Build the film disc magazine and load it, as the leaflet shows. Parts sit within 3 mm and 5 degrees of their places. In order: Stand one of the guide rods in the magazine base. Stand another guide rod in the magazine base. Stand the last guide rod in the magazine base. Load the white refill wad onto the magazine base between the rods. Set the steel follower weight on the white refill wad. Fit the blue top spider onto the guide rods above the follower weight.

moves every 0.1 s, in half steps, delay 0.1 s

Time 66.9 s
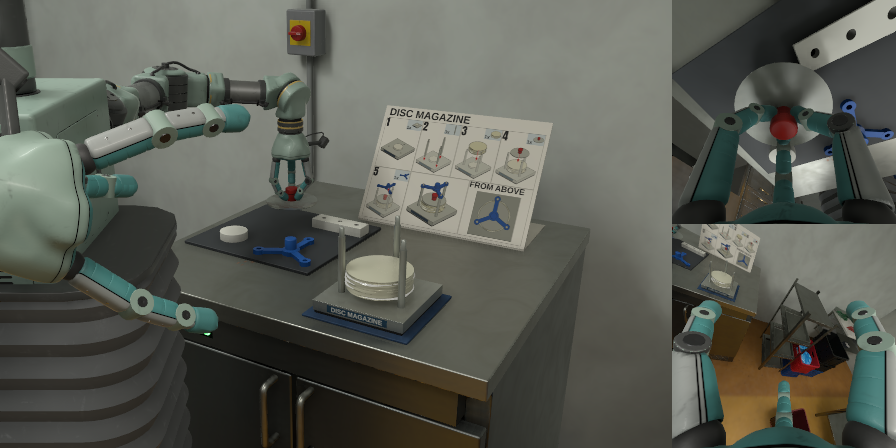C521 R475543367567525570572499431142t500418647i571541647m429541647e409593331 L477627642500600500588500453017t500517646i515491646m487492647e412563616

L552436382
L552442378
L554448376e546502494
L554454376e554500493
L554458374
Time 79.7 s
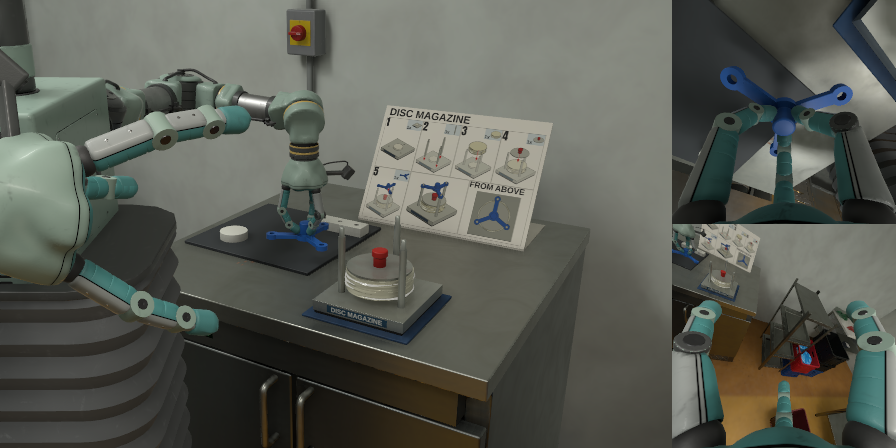C521 R475544367567525570572499431142t500418647i571541647m429541647e409593331 L488628589500600500562500422019t500518645i515491645m485492645e420566614

L571428401
L571430401500498500500
L571432401500498500500
L573434399
L573436399500498500500
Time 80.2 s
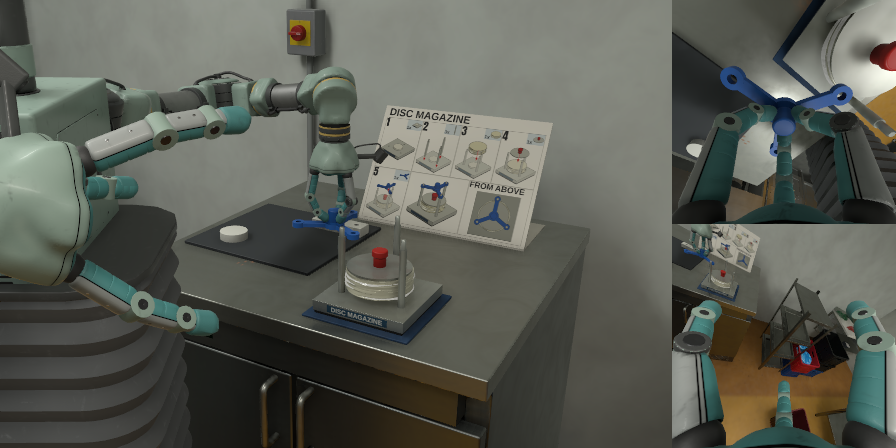C521 R475544367567525570572499431142t500418647i571541647m429541647e409593331 L503614568500600500563500422019t500518645i515491645m485492645e442567607

L573440399
L571444403500498500500
L564454413
L554466425
L537482448
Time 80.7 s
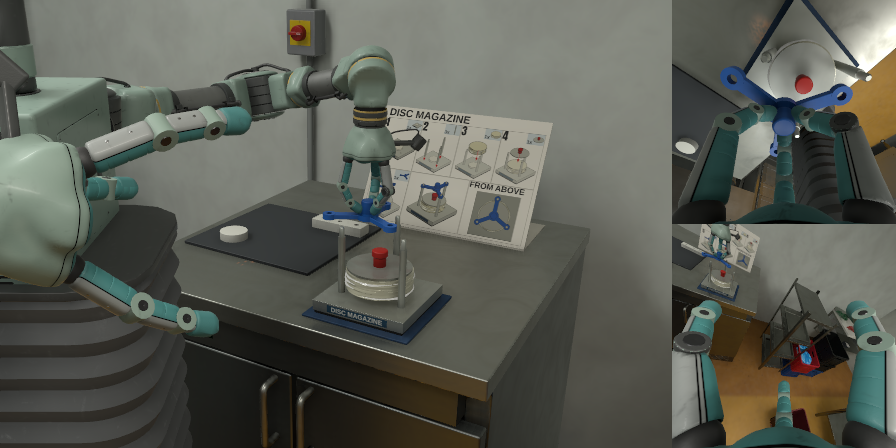C521 R475544367567525570572499431142t500418647i571541647m429541647e409593331 L518603548500600500564500423019t500518645i515491645m485492645e464562593

L522496467
L509502486
L502504496
L500502502
Lt500477486i469518476m530515478
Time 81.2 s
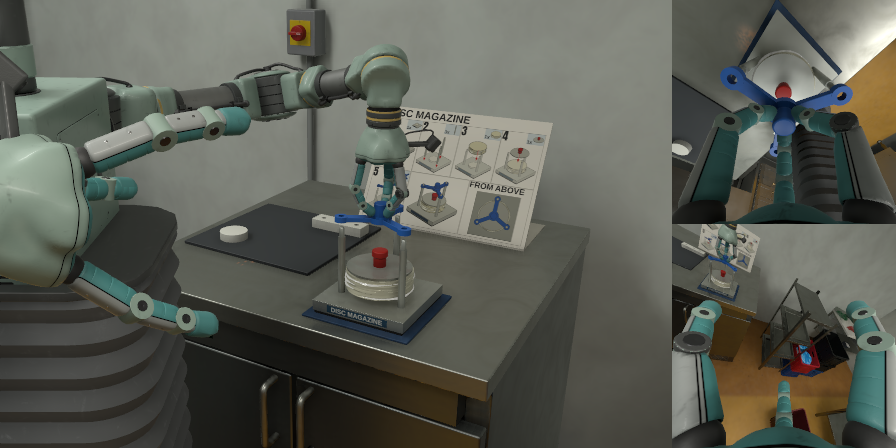C521 R475544367567525570572499431142t500418647i571541647m429541647e409593331 L522603542500600500564500423019t500518645i515491645m485492645e470560586

hold
hold
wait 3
L496498504
hold
L496498504
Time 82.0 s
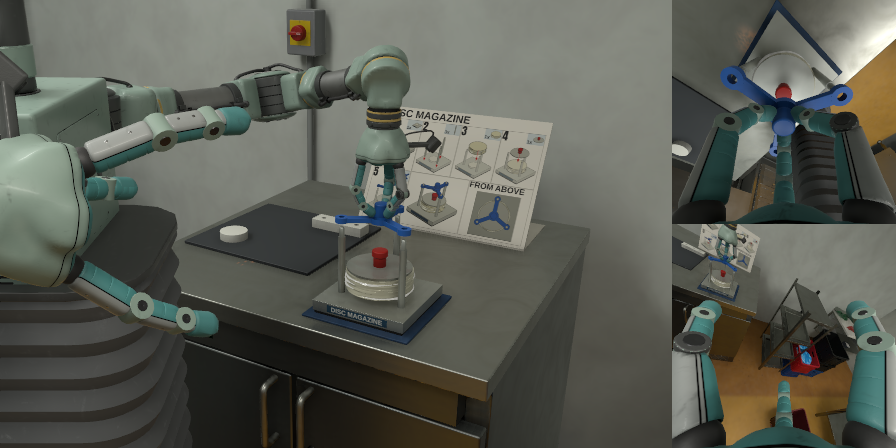C521 R475544367567525570572499431142t500418647i571541647m429541647e409593331 L523603542500600500564500423019t500517645i515491645m485492645e470561586

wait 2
L498500502
L498504504
L498508504
L498512504
L498512502
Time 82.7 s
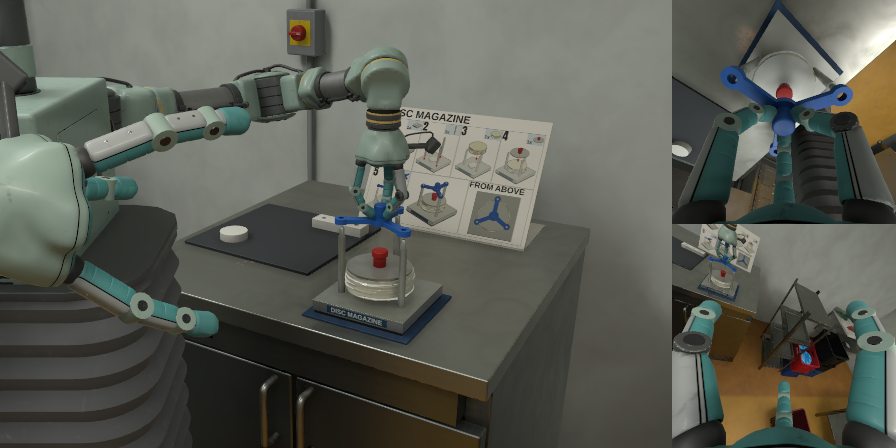C521 R475544367567525570572499431142t500418647i571541647m429541647e409593331 L522603543500600500564500423019t500517645i515491645m485492645e470561587

L498514502
L498512502
L496514502
L496512502
L496512502
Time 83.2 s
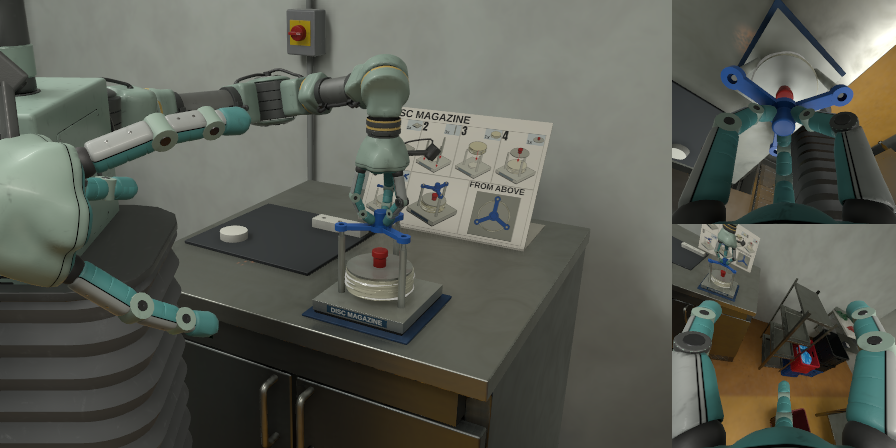C521 R475544367567525570572499431142t500418647i571541647m429541647e409593331 L523607543500600500564500423019t500517645i515491645m485492645e470563587

L498512502
L498512502
hold
hold
hold
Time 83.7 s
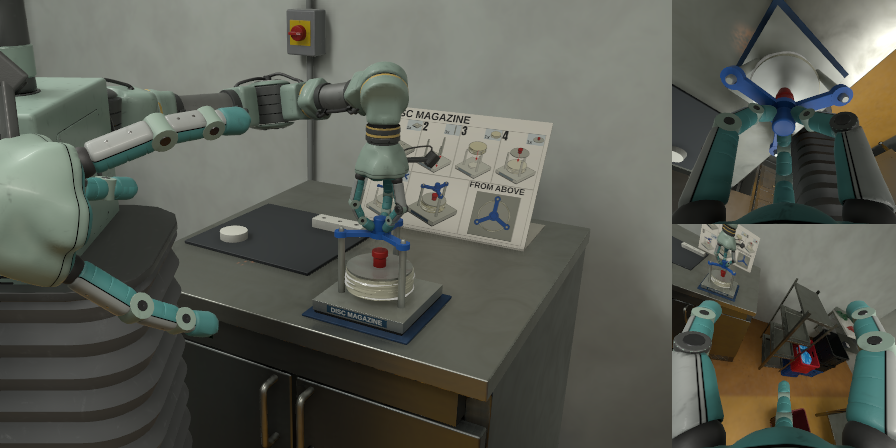C521 R475544367567525570572499431142t500418647i571541647m429541647e409593331 L522610543500600500564500423019t500517645i515491645m485492645e469565587

L498502502t500484492i476513485m522511486
Lt500495498i492504497m507503497
Lt500501500i501500500m499500500
Lt500502500i502499500m498499500
L498500502t500503500i503498500m498498500
L498494502t500504500i504497500m496497500
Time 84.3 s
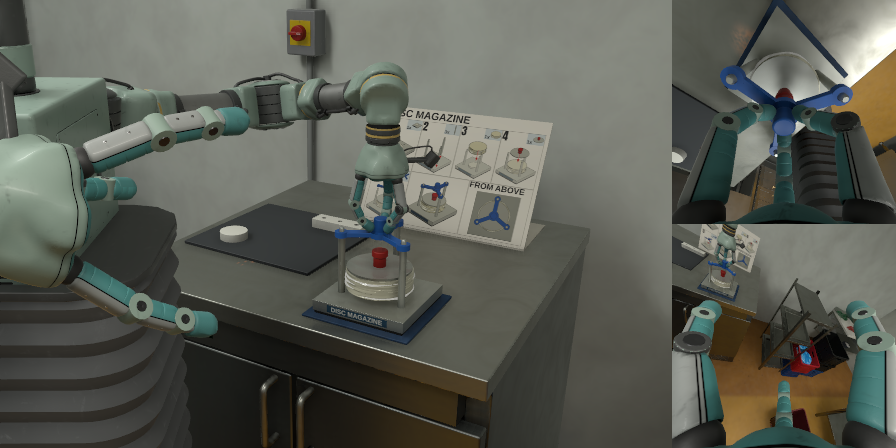C521 R475544367567525570572499431142t500418647i571541647m429541647e409593331 L522610543500600500564500423022t500519645i517491646m484491646e469565587

L498478502t500515500i513492500m486492500
L496458502500500498500t500523501i521488500m480489501
L490434502502500492500t500523501i521488500m479488501
L482420499503500484500
L472418499503500474500i507496500
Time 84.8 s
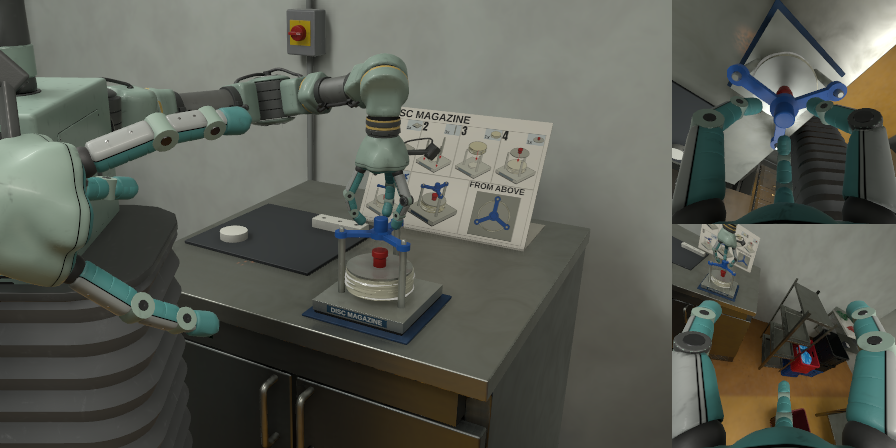C521 R475544367567525570572499431142t500418647i571541647m429541647e409593331 L523606543501600500564500423057t500537646i531482646m469483646e469562587

L464428496506500464500
L456440498506500458500
L452446496506500456500
L450452496506500456500
L448454493506500458500
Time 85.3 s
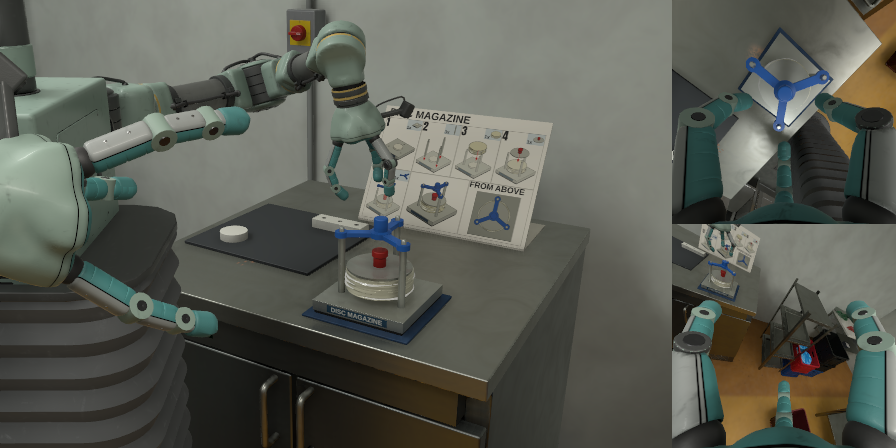C521 R475544367567525570572499431142t500418647i571541647m429541647e409593331 L516591542525597505562487423079t500547646i541476646m459476646e463557593

L448456493506500466500
L450458494503500472500
L460466496503500482500
L472474499e488478507
L484484501
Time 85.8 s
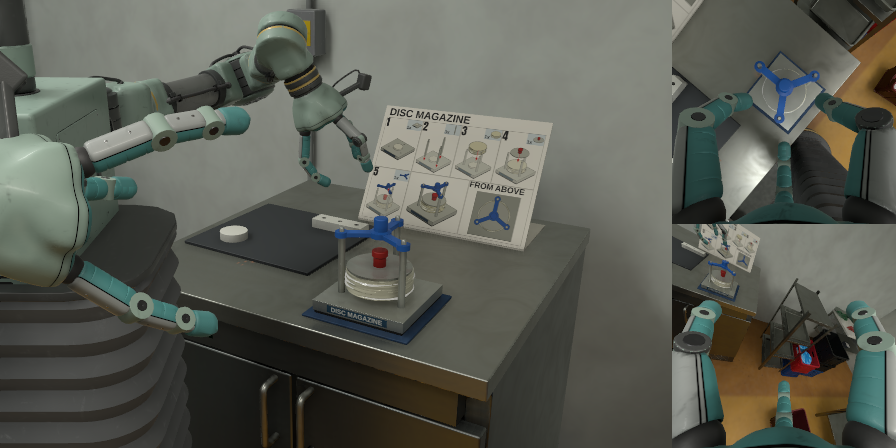C521 R475544367567525570572499431142t500418647i571541647m429541647e409593331 L507582540548587508558475422079t500547646i541476646m459476646e457554598

L490490502
hold
hold
hold
hold
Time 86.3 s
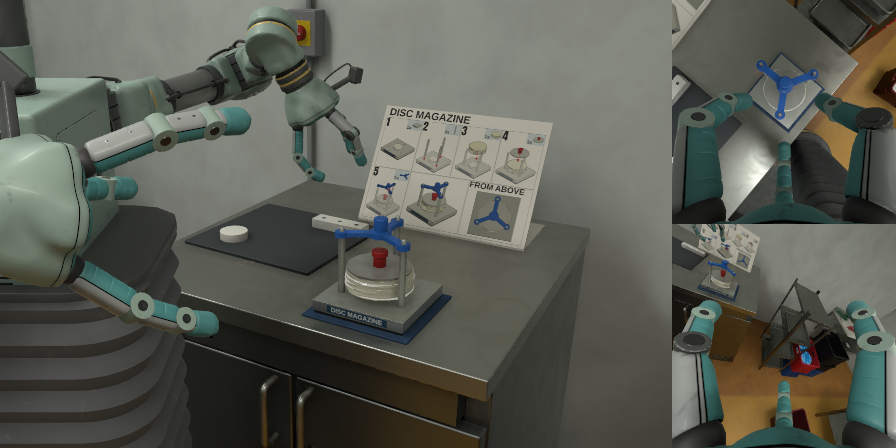C521 R475544367567525570572499431142t500418647i571541647m429541647e409593331 L505580540549587508558475422079t500547646i541476646m459476646e456551599

hold
hold
hold
hold
hold
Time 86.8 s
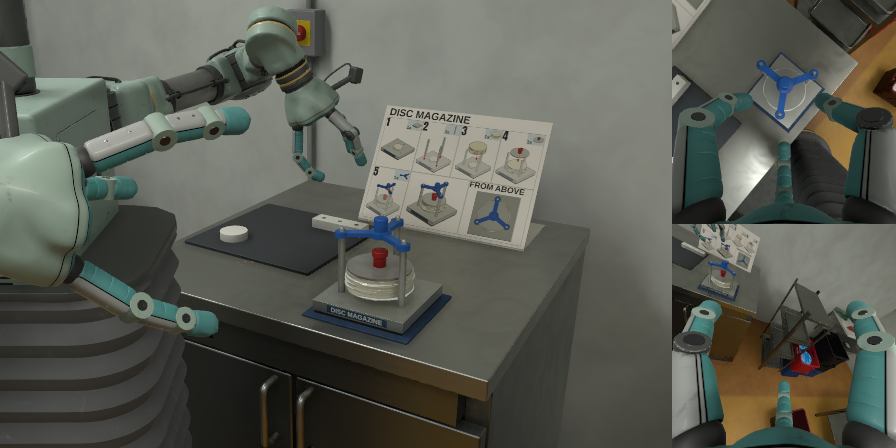C521 R475544367567525570572499431142t500418647i571541647m429541647e409593331 L505580540549587508558475422079t500547646i541476646m459476646e456551599

hold
hold
hold
hold
hold
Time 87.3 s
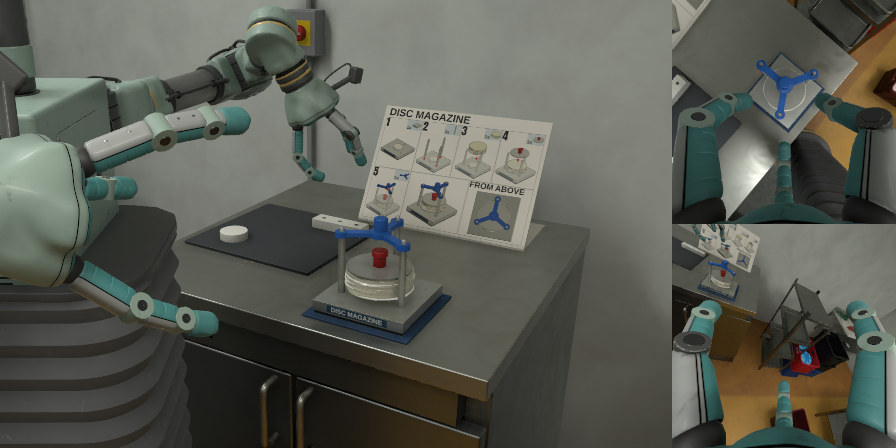C521 R475544367567525570572499431142t500418647i571541647m429541647e409593331 L505580540549587508558475422079t500547646i541476646m459476646e456551599

done
